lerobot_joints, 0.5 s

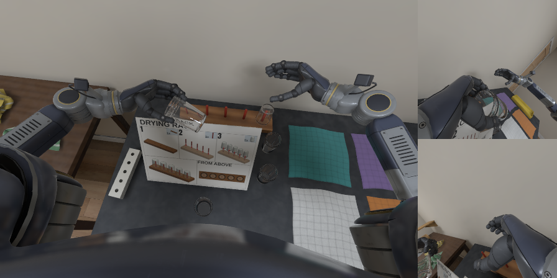R joints 80 52 -89 98 119 -43 -1, 481 -135 390, -5 92 -39, 98 13 18, 78, tips 15 1 125, 21 93 126, 4 93 125, -12 94 122, -27 95 107. L joints 91 65 -108 109 143 -46 -15, 370 120 393, -29 -91 -30, -94 33 -10, 54, tips 15 -11 124, 21 -79 125, 3 -81 125, -12 -75 121, -28 -82 109. Torso joints 760. Base. Head 6 64. Camera 94 6 800, 43 4 -90, 10 -99 0
{"right_j1.pos": 79.8, "right_j2.pos": 51.8, "right_j3.pos": -89.4, "right_j4.pos": 98.5, "right_j5.pos": 118.5, "right_j6.pos": -43.2, "right_j7.pos": -0.9, "right_grip.pos": 81, "right_thumb_x.pos": 15.3, "right_thumb_y.pos": 0.7, "right_thumb_z.pos": 124.5, "right_index_x.pos": 20.9, "right_index_y.pos": 93.4, "right_index_z.pos": 125.8, "right_middle_x.pos": 4.0, "right_middle_y.pos": 93.2, "right_middle_z.pos": 125.5, "right_ring_x.pos": -12.3, "right_ring_y.pos": 93.5, "right_ring_z.pos": 121.8, "right_little_x.pos": -27.4, "right_little_y.pos": 94.8, "right_little_z.pos": 106.6, "left_j1.pos": 90.7, "left_j2.pos": 65.1, "left_j3.pos": -107.7, "left_j4.pos": 108.6, "left_j5.pos": 142.9, "left_j6.pos": -45.9, "left_j7.pos": -15.3, "left_grip.pos": 56, "left_thumb_x.pos": 15.1, "left_thumb_y.pos": -10.9, "left_thumb_z.pos": 124.4, "left_index_x.pos": 21.0, "left_index_y.pos": -78.5, "left_index_z.pos": 125.3, "left_middle_x.pos": 3.5, "left_middle_y.pos": -81.2, "left_middle_z.pos": 125.4, "left_ring_x.pos": -12.1, "left_ring_y.pos": -75.4, "left_ring_z.pos": 121.4, "left_little_x.pos": -27.6, "left_little_y.pos": -82.3, "left_little_z.pos": 109.2, "t1.pos": 760.3, "forward.pos": 0.0, "left.pos": 0.0, "turn_left.pos": 0.0, "pan.pos": 5.8, "tilt.pos": 64.2}

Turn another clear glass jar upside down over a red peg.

{"right_j1.pos": 87.7, "right_j2.pos": 44.6, "right_j3.pos": -94.8, "right_j4.pos": 102.4, "right_j5.pos": 120.7, "right_j6.pos": -41.7, "right_j7.pos": 4.2, "right_grip.pos": 81, "right_thumb_x.pos": 15.4, "right_thumb_y.pos": 0.7, "right_thumb_z.pos": 124.5, "right_index_x.pos": 20.8, "right_index_y.pos": 93.6, "right_index_z.pos": 125.7, "right_middle_x.pos": 4.0, "right_middle_y.pos": 93.0, "right_middle_z.pos": 125.5, "right_ring_x.pos": -12.3, "right_ring_y.pos": 93.7, "right_ring_z.pos": 121.8, "right_little_x.pos": -27.3, "right_little_y.pos": 94.9, "right_little_z.pos": 106.6, "left_j1.pos": 91.7, "left_j2.pos": 54.6, "left_j3.pos": -112.1, "left_j4.pos": 111.0, "left_j5.pos": 143.4, "left_j6.pos": -29.0, "left_j7.pos": -9.8, "left_grip.pos": 41, "left_thumb_x.pos": 16.3, "left_thumb_y.pos": -31.9, "left_thumb_z.pos": 121.5, "left_index_x.pos": 20.1, "left_index_y.pos": -67.7, "left_index_z.pos": 123.5, "left_middle_x.pos": 4.6, "left_middle_y.pos": -74.1, "left_middle_z.pos": 124.3, "left_ring_x.pos": -12.3, "left_ring_y.pos": -72.4, "left_ring_z.pos": 120.6, "left_little_x.pos": -27.6, "left_little_y.pos": -82.8, "left_little_z.pos": 109.2, "t1.pos": 760.4, "forward.pos": 0.0, "left.pos": 0.0, "turn_left.pos": 0.0, "pan.pos": 5.8, "tilt.pos": 64.1}
